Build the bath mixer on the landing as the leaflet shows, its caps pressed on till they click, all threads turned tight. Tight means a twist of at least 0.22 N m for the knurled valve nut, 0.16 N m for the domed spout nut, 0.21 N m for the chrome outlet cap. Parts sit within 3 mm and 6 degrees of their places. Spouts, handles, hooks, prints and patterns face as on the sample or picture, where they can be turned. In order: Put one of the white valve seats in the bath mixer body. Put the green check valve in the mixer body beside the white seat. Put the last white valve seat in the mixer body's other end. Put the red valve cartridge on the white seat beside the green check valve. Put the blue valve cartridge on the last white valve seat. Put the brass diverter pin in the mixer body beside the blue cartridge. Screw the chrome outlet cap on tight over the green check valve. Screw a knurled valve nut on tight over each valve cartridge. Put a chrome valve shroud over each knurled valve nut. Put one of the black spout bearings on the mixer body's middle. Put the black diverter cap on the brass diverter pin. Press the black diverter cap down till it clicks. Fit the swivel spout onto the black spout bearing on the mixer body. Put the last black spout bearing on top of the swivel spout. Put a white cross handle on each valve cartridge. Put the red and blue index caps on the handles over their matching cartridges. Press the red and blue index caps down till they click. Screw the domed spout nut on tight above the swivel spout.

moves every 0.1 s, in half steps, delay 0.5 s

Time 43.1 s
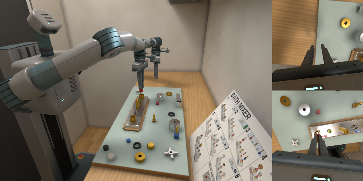C525 R503606493500600500451500413007e471522415 L533612551500600500501500400029e466554604

R498520498500498498500
R498530498
R498532498
R498534498 L498498498
R498536498
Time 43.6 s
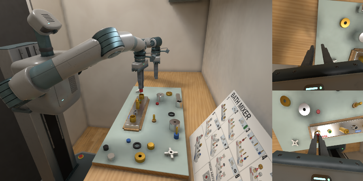C525 R503606493500600500451500413007e471522415 L533612551500600500501500400029e467554604

R498540498
R498542498
R498546498
R498544498
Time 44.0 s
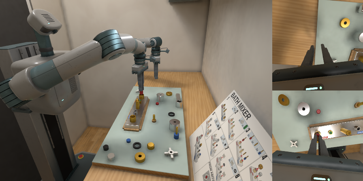C525 R503610493500600500451500413007e472524415 L533612551500600500501500400029e467554604

R498532498
R498532498
hold
hold
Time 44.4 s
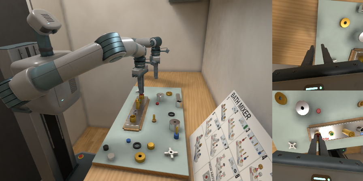C525 R503616493501600500451500413007e473526415 L533612551501600500501500400029e467554604

R498516498
R498502498
R498498498
R498498498500500500510
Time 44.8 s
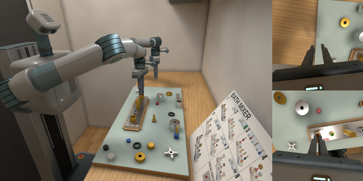C525 R503617493501600500451501413007e473528416 L532612551501600500501500400029e467554604

hold
hold
hold
R496494498e499496506
R498484498e497492506
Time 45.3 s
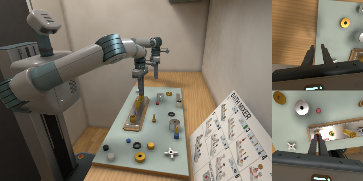C525 R503617493500600500451500413007e473528416 L533612551500600500501500400029e467554604

R498468498e492482505
R498436498
R499410494
R509406469
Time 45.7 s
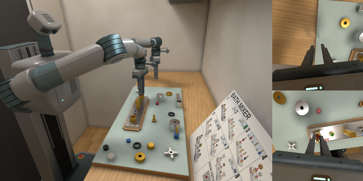C525 R503617493500600500451500413017e473528415 L533612551500600500501500400029e467554604

R524418435500500500508
R538450400
R548476377
R555496362
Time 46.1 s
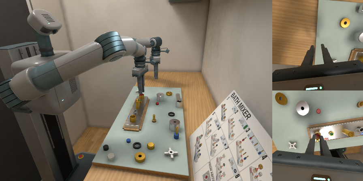C525 R503613493501600500451500413017e472525415 L533612551500600500501500400029e467554604

R556504358e502512399
R556506356e498514402
R556508356e497518406
R556510356e495522410
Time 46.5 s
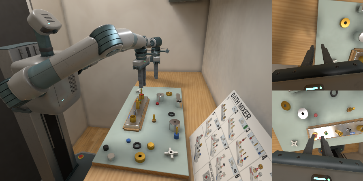C525 R506600486501600500451500413025e470519409 L533612551500600500501500400029e467554604

R556508356
R556508356
R556508356
R558508356
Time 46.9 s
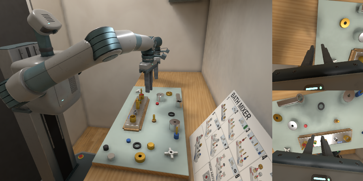C525 R515600465500600500451501413025e471520392 L533612551500600500501500400029e467554604

R558508356
R558508356e490528445
R556512358
R548524375
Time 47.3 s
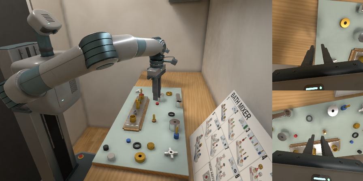C525 R523602446500600500451500413025e469523378 L533612551500600500501500400029e466554604

R536536400
R522542436
R511540465
R503526486
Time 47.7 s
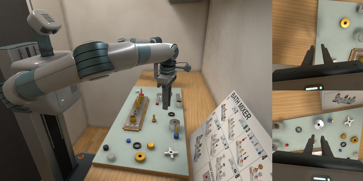C525 R533603422500600501451501413025e468527366 L533612551500600500501500400029e466554604

hold
hold
R498500498
hold
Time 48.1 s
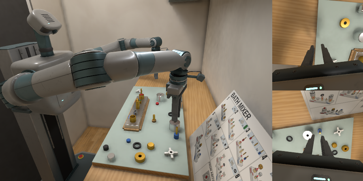C525 R540608405500600501451500413025e467532360 L533612551500600500501500400029e466554604

hold
R498508498
R498520496
R497540494
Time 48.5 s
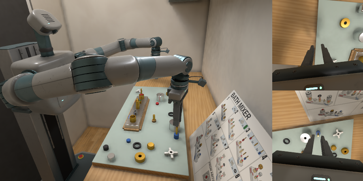C525 R541611403500600500451500413025e467534359 L533612551500600500501500400029e466554604

R499554494
R498562496
R498560498
R498546498500500500500
R498532498
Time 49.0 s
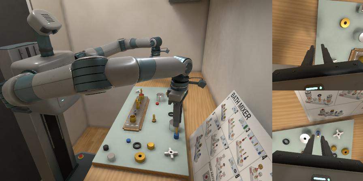C525 R541613403500600500451500413025e467535359 L533612551500600500501500400029e466554604

R498518498
hold
hold
hold
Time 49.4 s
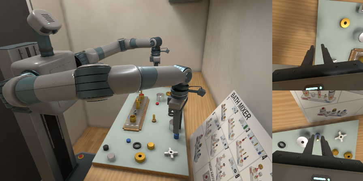C525 R541622402500600500451500413025e468540359 L533612551500600500501500400029e466554604

R498498498500500500475
hold
hold
hold
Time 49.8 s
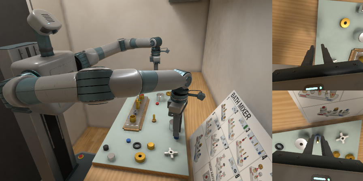C525 R541626402500600500451500413025e469542359 L533612551500600500501500400029e466554604

R496492500
R496482500
R494460501e499478508
R490434503e493462507
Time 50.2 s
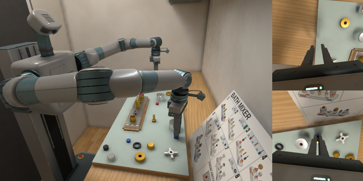C525 R541626402500600500451500413007e469542359 L533612551500600500501500400029e466554604

R471422513
R437426530
R408438547
R387450557
R380456562e470446481
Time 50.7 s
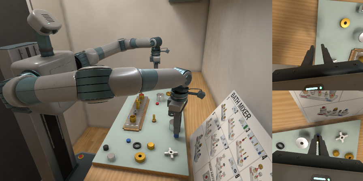C525 R541623402500600500451500413007e469541359 L533612551500600500501500400029e466554604

R376460565e470448485
R376462565e473448491
R374464565e476452496
R374464565e476450502
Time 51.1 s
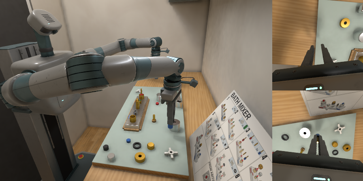C525 R532612407501600499451500413007e465532357 L533612551500600500501500400029e466554604

R376462563e479452508
R387474557e485460512
R406498548e495478513
R433520533
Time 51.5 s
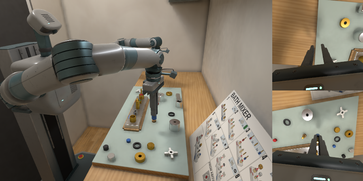C525 R514606417501600499451500413007e460524353 L533612551500600500501500400029e466554604

R462530518
R481526508
hold
R494508501
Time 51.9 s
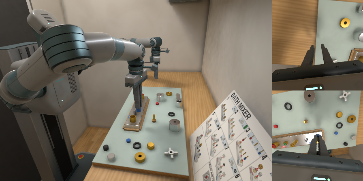C525 R496601427501600499451500413007e456516354 L533612551500600500501500400029e466554604

hold
hold
hold
R498510498
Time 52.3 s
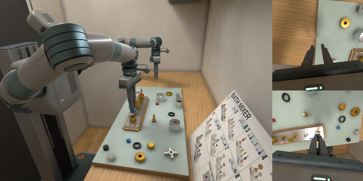C525 R490605430500600500451500413007e456515355 L533612551500600500501500400029e467554604

R498522498
R498530498
R500532498
R498534498
R498536498
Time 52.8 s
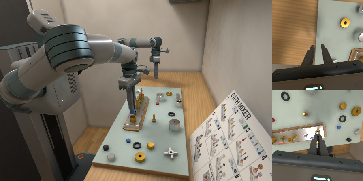C525 R490606430500600500451500413007e457516355 L533612551500600500501500400029e466554604

R498540498e513522505
R498542498e513522505
R498544498e515524505
R498544498e515524505
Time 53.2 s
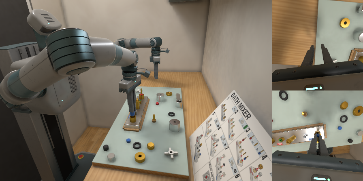C525 R490610430500600500451500413007e458518355 L533612551500600500501500400029e466554604

R498534498
hold
hold
hold
